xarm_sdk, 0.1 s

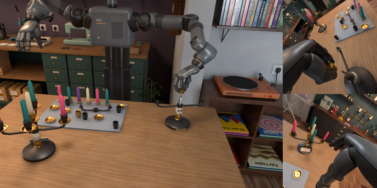R 522 -298 1254, 15 13 -98, 99 -8 14, 96, tips 17 -13 122, 29 106 123, 6 107 125, -18 107 121. L 520 460 1085, 1 -2 -100, -41 91 -2, 20, tips 17 -27 123, 25 -62 125, 6 -64 124, -14 -43 57. Camera 1569 350 1557, -89 -8 -44, -11 99 3
right.set_servo_cartesian([522.4, -298.3, 1254.3, 171.8, -8.0, 86.7])
right.set_gripper_position(850)
right.move_thumb(16.9, -12.7, 121.9)
right.move_index(29.1, 106.0, 123.5)
right.move_middle(5.6, 107.0, 124.6)
right.move_ring(-18.0, 106.8, 121.1)
left.set_servo_cartesian([520.1, 459.8, 1084.5, -178.8, -0.2, -155.8])
left.set_gripper_position(178)
left.move_thumb(17.0, -26.6, 123.5)
left.move_index(24.9, -62.0, 124.8)
left.move_middle(5.6, -64.3, 123.9)
left.move_ring(-13.6, -43.0, 56.8)

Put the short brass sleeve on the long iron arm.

right.set_servo_cartesian([522.4, -299.1, 1254.1, 171.8, -8.0, 86.7])
left.set_servo_cartesian([516.9, 467.2, 1077.4, -179.1, -0.2, -155.8])
left.set_gripper_position(50)
left.move_thumb(19.2, -41.7, 119.4)
left.move_index(23.9, -53.2, 122.0)
left.move_middle(5.6, -58.0, 121.5)
left.move_ring(-13.5, -43.1, 56.8)
